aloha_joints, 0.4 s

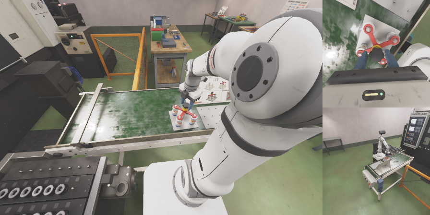R joints 7 -2 125 0 57 52, 412 -44 145, 0 0 -100, -86 -51 0, 49. Torso joints 517. Base. Head -6 48. Camera 2 142 597, 66 -7 -74, -10 -100 0
[0.125, -0.033, 2.180, 0.003, 0.997, 0.906, 0.44, 0.517, 0.000, 0.000, 0.000, -0.099, 0.839]

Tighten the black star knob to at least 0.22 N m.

[0.122, -0.032, 2.178, -0.002, 1.001, -0.054, 0.44, 0.517, 0.000, 0.000, 0.000, -0.099, 0.839]
